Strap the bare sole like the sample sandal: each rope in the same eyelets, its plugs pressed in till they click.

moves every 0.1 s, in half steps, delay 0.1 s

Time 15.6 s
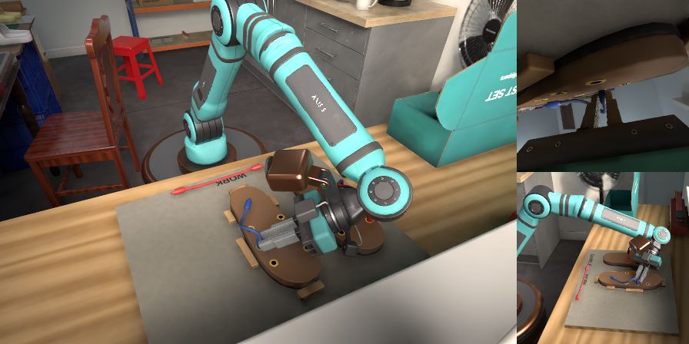C538 R500619348411546496504500400012

hold
R498498502
R498502502500500500514
hold
hold
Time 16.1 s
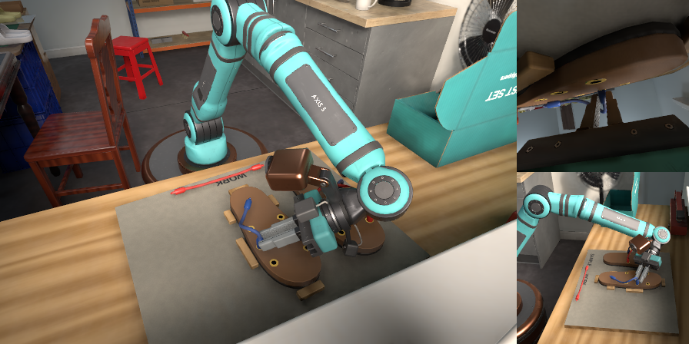C538 R500619348411546496504499400026

hold
R498494502500500498500
R498476502501494492500
R498454502501488484500
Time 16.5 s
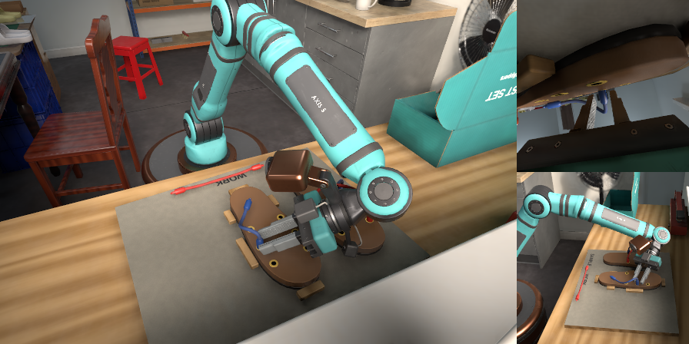C538 R500619348412546496504500400026

R498442502502476472500
R497442504504466462500
R497450508510458453500
R496454512513452447500
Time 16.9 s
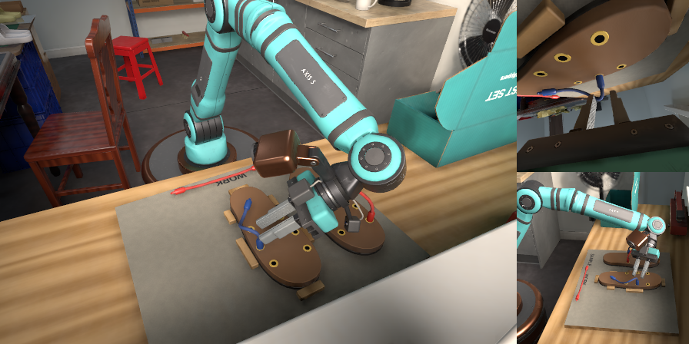C538 R500611348421559486517500401026

R495460517517450444500
R495466521519450444500
R496474528523450445500
R493482533527450448500
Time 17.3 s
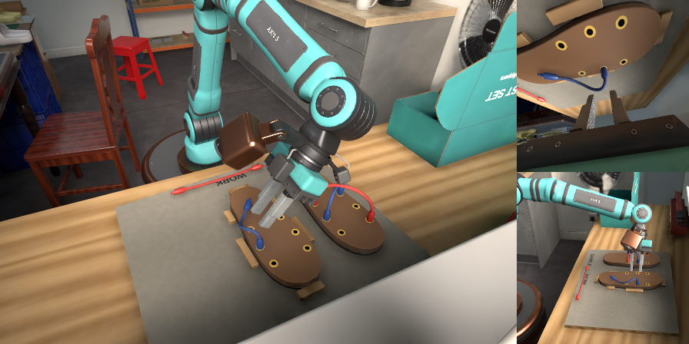C538 R499605351452584475547501412026

R492488539530450450500
R489494543534450453500
R488502547538450455500
R488506551541448458500
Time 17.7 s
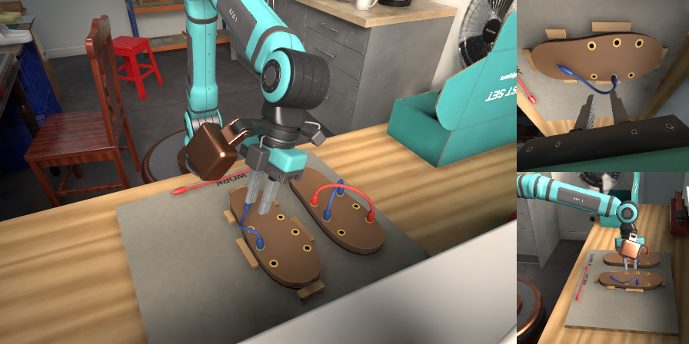C538 R498604358482597483570500428026

R487514553545448461500
R487518553548450463500
R487522553550450467500
R488524549551452474500
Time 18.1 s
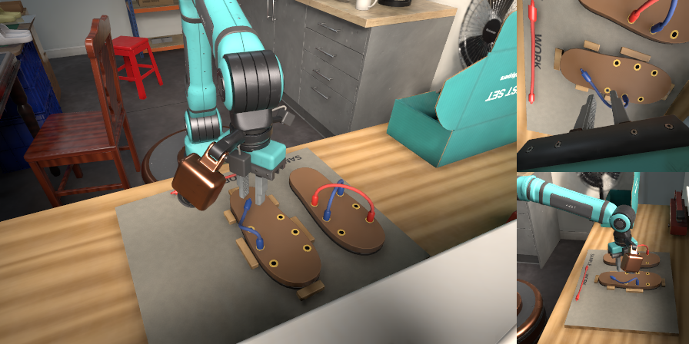C538 R496607366504600507587500451026

R489524545548454479500
R492524537543460483500
R493524531536468488500
R494524523528476492500
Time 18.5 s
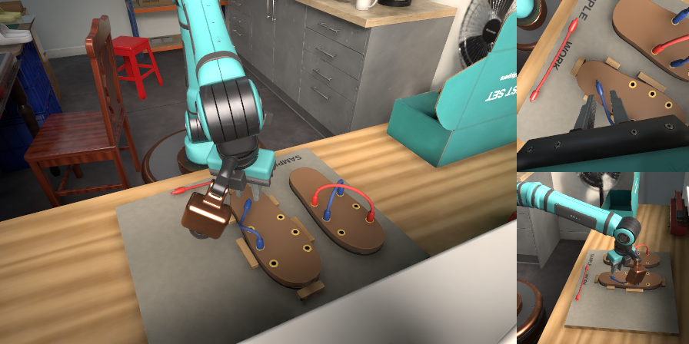C538 R494612372510594533596499473026

R495516515517486497500
hold
hold
hold
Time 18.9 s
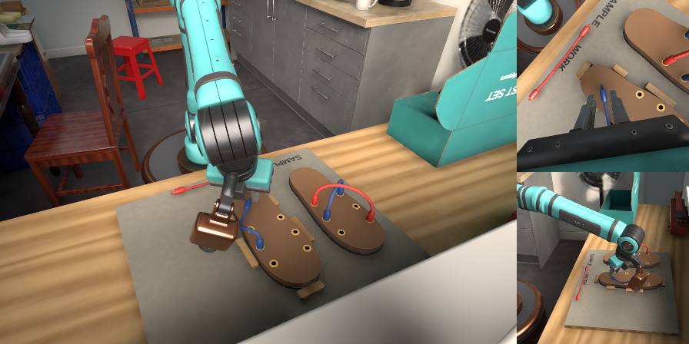C538 R494614374509591541598500479026

R500498502
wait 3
R502498502
hold
hold
R502510502500502500500
R499520504502504500500
R499530504
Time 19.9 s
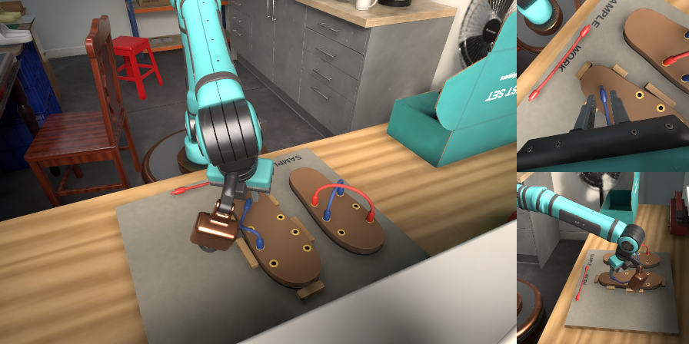C538 R494615374509591541598500479026

R499530504
R500524502
R500518502
R500510500
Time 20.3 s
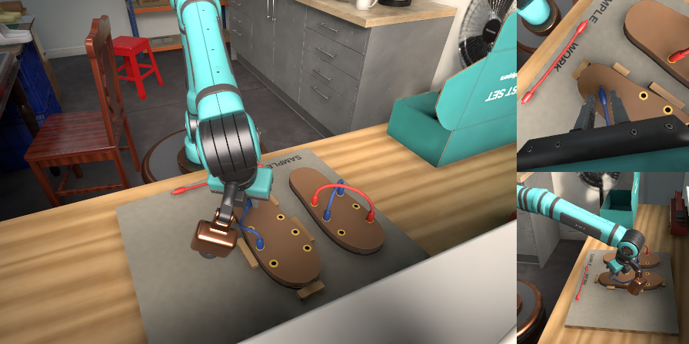C538 R494620374509590542597500477026

R500506502500500500474
hold
hold
hold
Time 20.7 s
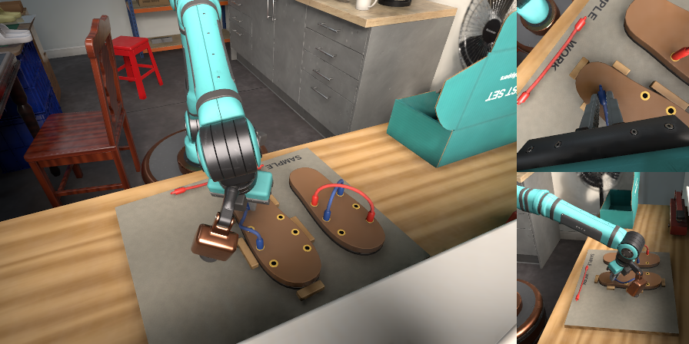C538 R494621374509590542597500477012

R500498500498500500500
R505488495494500501500
R510480489489500502500
R514476488479500505500
R516478490468500507500
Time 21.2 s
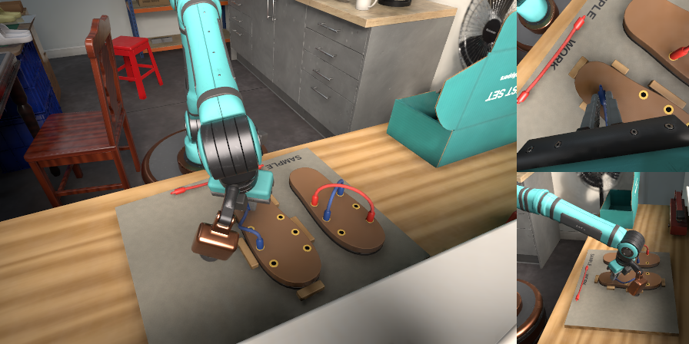C538 R495620373509591540597500477012

R516482490456500509500
R520482491447502512500
R524484490441502515500
R528482488435502516500
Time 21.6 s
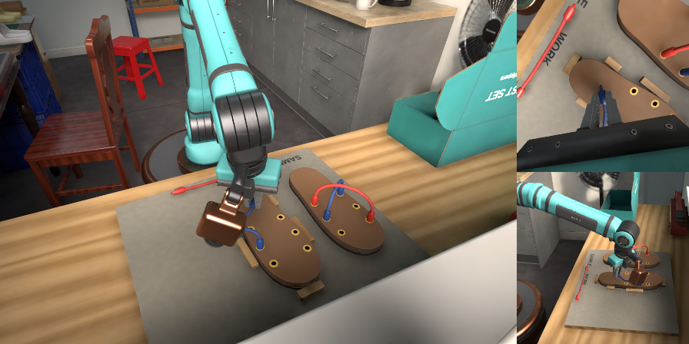C538 R498617371504599516597500477012

R532484487430502517500
R534484487428502519500
R536488488426502518500
R534490487426502518500
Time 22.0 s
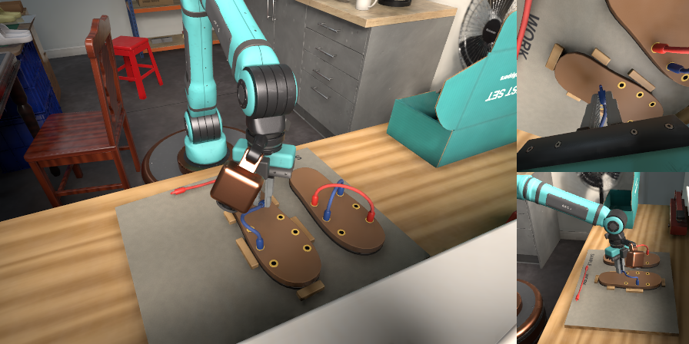C538 R503615369494598479597501476012

R532492489428500519500
R528494492432500517500
R523496494439500516500
R521498497445500513500
